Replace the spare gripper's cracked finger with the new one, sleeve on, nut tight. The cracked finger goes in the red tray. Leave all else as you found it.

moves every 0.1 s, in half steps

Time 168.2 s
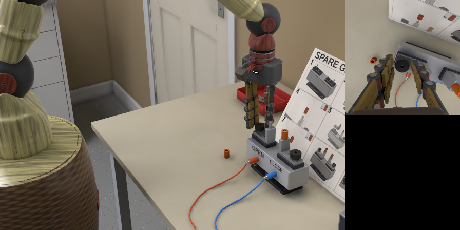C528 R550685575500600500581500442034e469550559

R497496499502386499500
R499496496500384500500
R499496498500384500500
R497498499500386500500
R497498499502386499500
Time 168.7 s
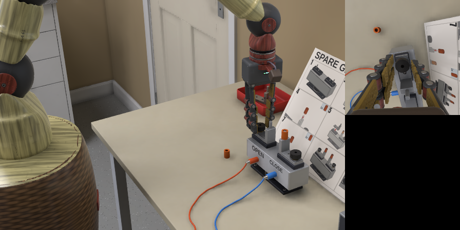C528 R550685575500600500592500540034e469551559

R497496497502384499500
R497496497502384499500
R497496499500394500500
R499498498500432500500
R499496498
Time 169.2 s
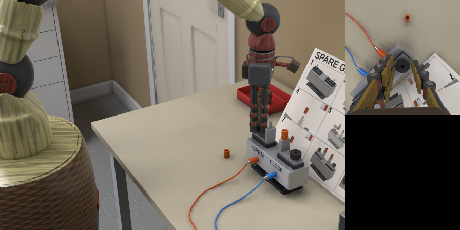C528 R550685575500600500525500597034e469551559

hold
R497496497500500500500
hold
R497498499500500500487
hold
R499496498502502499500
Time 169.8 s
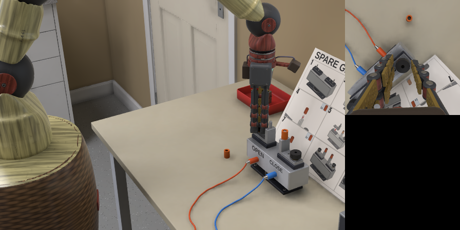C528 R550685575500600500523501597034e469551559

hold
R497496497500504500500
R497496497500508500500
R497496497500518500500
R497496497500554500494
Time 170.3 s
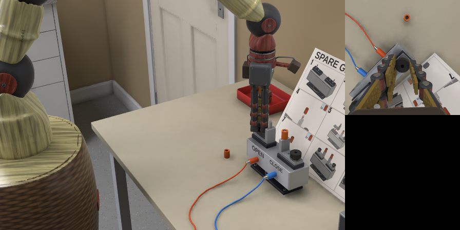C528 R550685575500600500530500595025e469550559

R497496497500590500500
R497496497500610500500
R497498499498614501500
R497498499498614501500
R497498499500614500500
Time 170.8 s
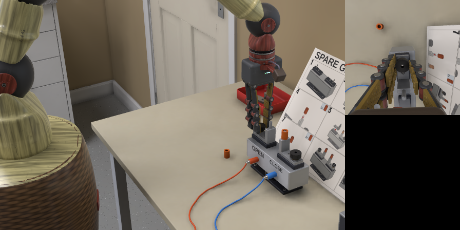C528 R550685575500600500594500534025e469550559

R497498499500614500500
R497496499501614502500
R497498499500614500500
R497498499500616500500
R497498499500616500500
